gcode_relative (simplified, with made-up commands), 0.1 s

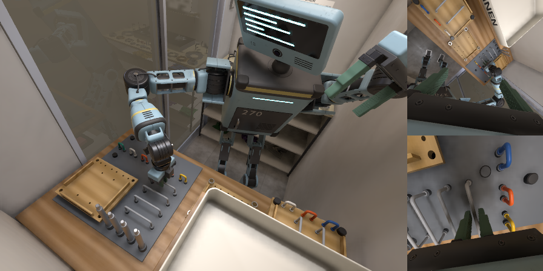R 425 -420 64, 0 -1 -100, -92 40 0, 16. L 498 10 582, 3 -43 -90, 23 -88 42, 110. Base. Camera 851 -291 780, -72 2 -70, -7 99 10

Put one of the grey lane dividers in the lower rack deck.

T1 G91 G1 X-0.2 Y0.0 Z-0.7
